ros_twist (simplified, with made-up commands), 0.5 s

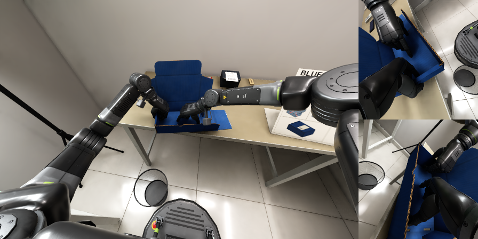R 533 50 814, 15 0 -99, 6 100 1, 70, tips 15 -12 122, 15 102 125, 6 44 75, -10 40 66, -22 40 59. L 521 203 824, -6 26 -96, -21 94 27, 1, tips 15 -32 122, 18 -50 120, 7 -45 63, -10 -43 56, -22 -42 51. Base. Head 10 43. Camera 124 16 1310, 64 12 -76, 17 -98 -2

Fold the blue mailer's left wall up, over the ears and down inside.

right_twist: {linear: {x: 0.000, y: 0.000, z: 0.000}, angular: {x: 0.00, y: 0.00, z: 0.00}}
right_gripper: {position: 0.056}
right_thumb: {thumb_x: 0.001, thumb_y: -0.001, thumb_z: -0.002}
right_index: {index_x: 0.000, index_y: 0.000, index_z: 0.000}
right_middle: {middle_x: 0.000, middle_y: 0.000, middle_z: 0.000}
right_ring: {ring_x: 0.000, ring_y: 0.000, ring_z: 0.000}
right_little: {little_x: 0.000, little_y: 0.000, little_z: 0.000}
left_twist: {linear: {x: 0.000, y: 0.002, z: 0.002}, angular: {x: -0.04, y: -0.01, z: 0.00}}
left_gripper: {position: 0.000}
left_thumb: {thumb_x: 0.002, thumb_y: -0.003, thumb_z: -0.003}
left_index: {index_x: 0.000, index_y: -0.001, index_z: 0.004}
left_middle: {middle_x: 0.000, middle_y: 0.000, middle_z: 0.000}
left_ring: {ring_x: 0.000, ring_y: 0.000, ring_z: 0.000}
left_little: {little_x: 0.000, little_y: 0.000, little_z: 0.000}
cmd_vel: {linear: {x: 0.000, y: 0.000}, angular: {z: 0.000}}
head: {pan: 0.00, tilt: 0.00}
